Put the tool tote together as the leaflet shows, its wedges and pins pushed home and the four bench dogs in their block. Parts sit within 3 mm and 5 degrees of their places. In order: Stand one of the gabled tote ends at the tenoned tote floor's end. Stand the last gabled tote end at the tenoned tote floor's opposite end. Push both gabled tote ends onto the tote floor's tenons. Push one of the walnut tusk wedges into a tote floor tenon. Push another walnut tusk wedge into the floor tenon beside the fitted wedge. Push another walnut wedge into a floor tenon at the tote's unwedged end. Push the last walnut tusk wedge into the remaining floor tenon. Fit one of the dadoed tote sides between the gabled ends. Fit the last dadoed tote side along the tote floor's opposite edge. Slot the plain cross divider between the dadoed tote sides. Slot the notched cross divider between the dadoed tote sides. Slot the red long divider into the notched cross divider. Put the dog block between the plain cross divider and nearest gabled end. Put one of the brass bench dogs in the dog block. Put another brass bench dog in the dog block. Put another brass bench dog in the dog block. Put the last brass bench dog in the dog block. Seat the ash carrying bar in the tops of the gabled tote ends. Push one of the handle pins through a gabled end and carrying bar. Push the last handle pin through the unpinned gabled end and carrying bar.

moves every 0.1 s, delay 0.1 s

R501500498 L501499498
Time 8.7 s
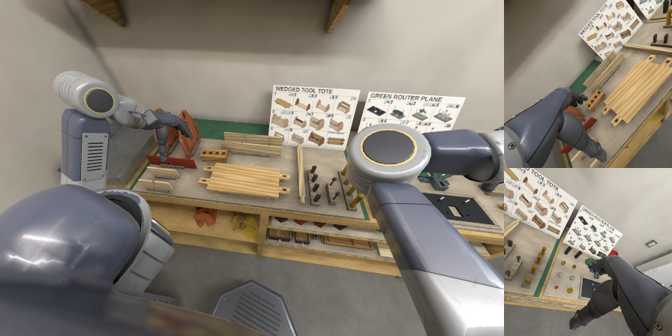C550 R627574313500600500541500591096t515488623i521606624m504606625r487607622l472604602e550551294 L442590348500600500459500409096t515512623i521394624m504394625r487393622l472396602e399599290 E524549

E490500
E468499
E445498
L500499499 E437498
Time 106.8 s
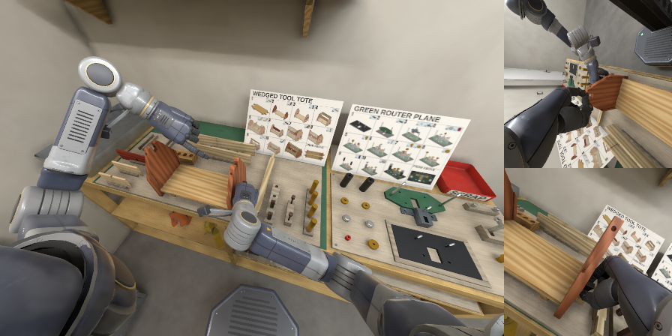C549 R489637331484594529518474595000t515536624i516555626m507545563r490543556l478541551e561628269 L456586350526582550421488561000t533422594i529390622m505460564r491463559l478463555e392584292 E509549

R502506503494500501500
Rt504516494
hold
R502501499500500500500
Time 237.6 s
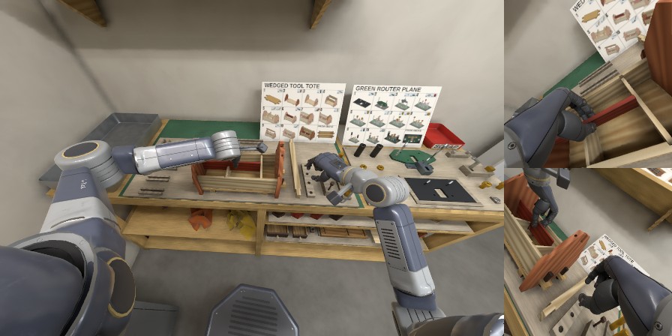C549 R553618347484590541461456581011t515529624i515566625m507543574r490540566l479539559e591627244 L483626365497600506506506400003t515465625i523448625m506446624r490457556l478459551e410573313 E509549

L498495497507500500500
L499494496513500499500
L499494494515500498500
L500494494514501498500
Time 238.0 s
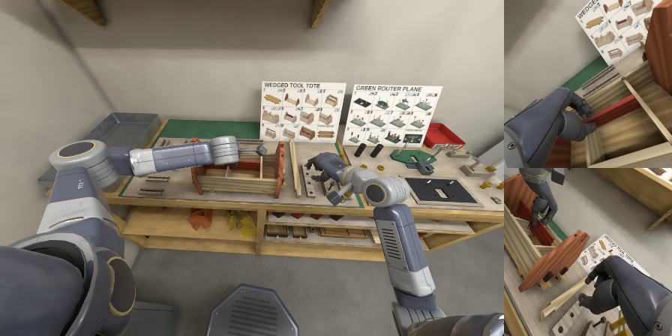C549 R553618346484590541461456581011t515529624i515566625m507543574r490540566l479539559e591626243 L483624364498599515506515401003t515464625i523448625m506445625r490457556l478459551e409572311 E509549

L500496496508501499500
L500498499503500500500
hold
hold
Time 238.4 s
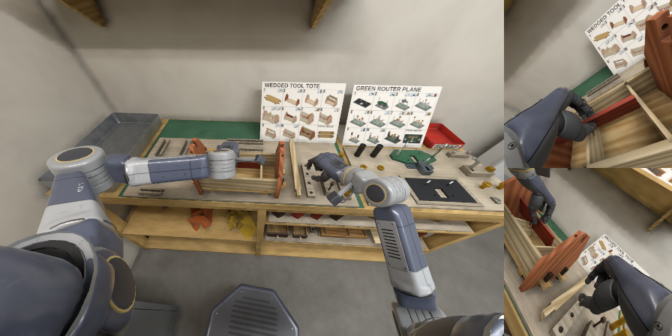C549 R553618346484590541461456581011t515529624i515566625m507543574r490540566l479539559e591627244 L483622364499596528506528404003t515464625i523447625m506445625r490457556l478459551e407574310 E509549

L500501498502500500500
L500502497504500500500t503481493
L500503497504500500500e500502500
L501504497504500500500e500503500
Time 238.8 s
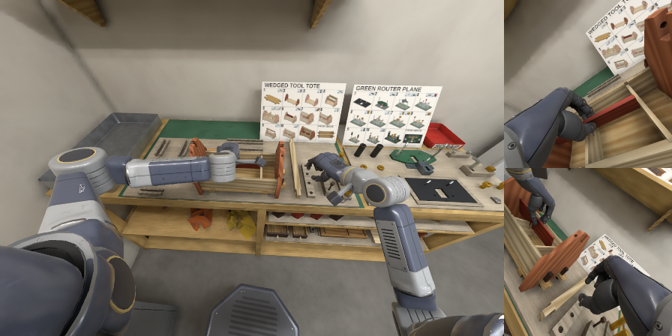C549 R553618346484590541461456581011t515529624i515566625m507543574r490540566l479539559e591627243 L483623364499595531506531405003t515464625i523447625m506445625r490457556l478459551e407575310 E509549

L501503498e501503500
L500503498e500501500
hold
L499500497499500500500
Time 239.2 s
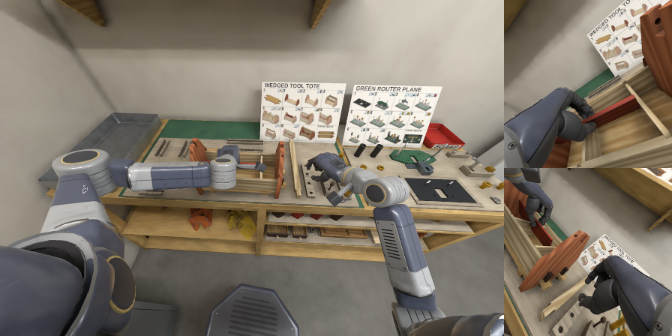C549 R553618346484590541461456581011t515529624i515566625m507543574r490540566l479539559e591627243 L483625363499594534506534406003t515464625i523447625m506445625r490457556l478459551e407576310 E509549

L499499499493500500500
L500499503487500501500
L500499504484500501500
L500499504483500501500e505488506
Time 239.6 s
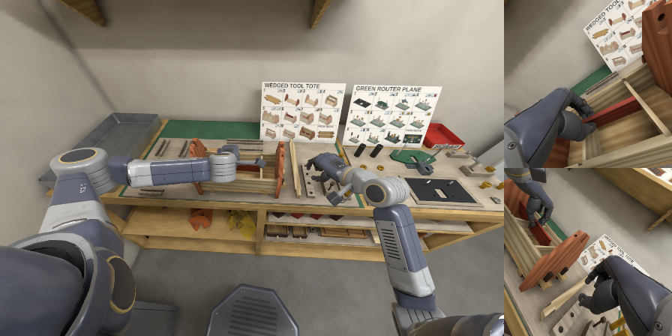C549 R553618346484590541461456581011t515529624i515566625m507543574r490540566l479539559e591627243 L483626364499597525506525403003t514464625i523447625m506444625r490457556l478459551e408575310 E509549

L500500504483500501500
L501500504485500501500
L500501502491500500500
L500502500
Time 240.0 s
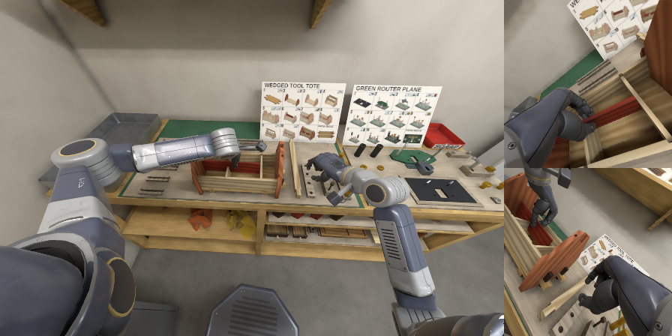C549 R553618346484590541461456581011t515529624i515566625m507543574r490540566l479539559e591627243 L483626365497600500506500400003t514464625i523447625m506444625r490457556l478459551e411571313 E509549

L500504499
L500504499
hold
hold
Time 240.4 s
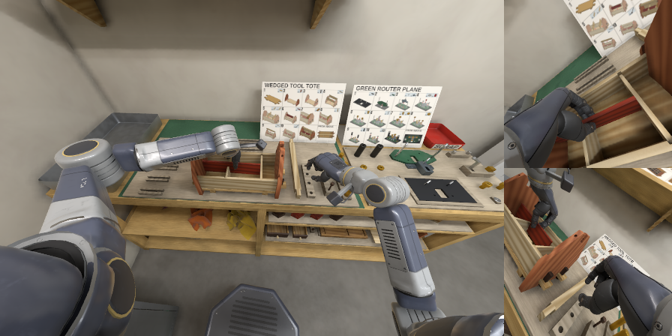C549 R553618346484590541461456581011t515529624i515566625m507543574r490540566l479539559e591627243 L483628365498600497506497400003t514464625i523447625m506444625r490457556l478459551e411572313 E509549

hold
L500504499501499500500
L500509499502498500500
L500511499502498500500
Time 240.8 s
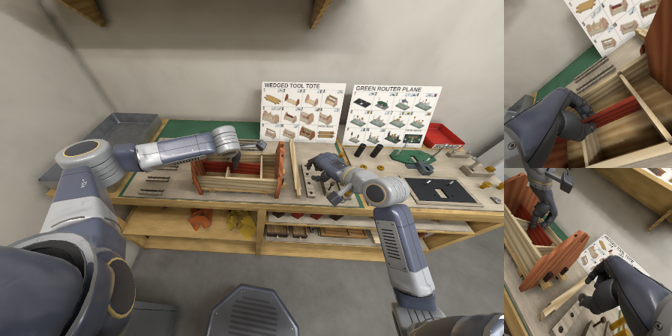C549 R553618346484590541461456581011t515529624i515566625m507543574r490540566l479539559e591627243 L483629365498600498506498400003t514464625i523447625m506444625r490457556l478459551e411573313 E509549

L500509498502498500500e503503501
L499505498
hold
hold
